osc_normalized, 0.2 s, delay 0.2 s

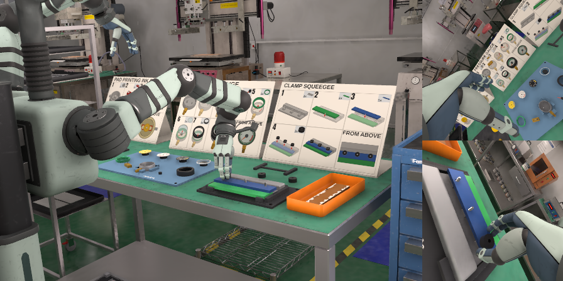R 486 -245 849, 0 -1 -100, -91 -41 1, 34, tips 13 16 104, 19 63 105, 5 63 105, -9 34 56. L 442 123 1218, 0 0 -100, -100 0 0, 81, tips 13 10 103, 18 -89 104, 3 -89 105, -11 -90 102. Base. Camera -610 -1126 1298, 74 63 -24, 64 -77 -6

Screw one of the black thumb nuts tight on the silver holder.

[0.000, 0.002, 0.001, 0.000, 0.000, 0.000, 0.40, 0.000, 0.013, 0.000, 0.000, -0.013, 0.000, 0.000, -0.018, 0.000, 0.000, 0.000, 0.000, 0.000, 0.000, 0.000, 0.000, 0.000, 0.000, -1.00, 0.000, 0.000, 0.000, 0.000, 0.000, 0.000, 0.000, 0.000, 0.000, 0.000, 0.000, 0.000, 0.000, 0.000, 0.000]
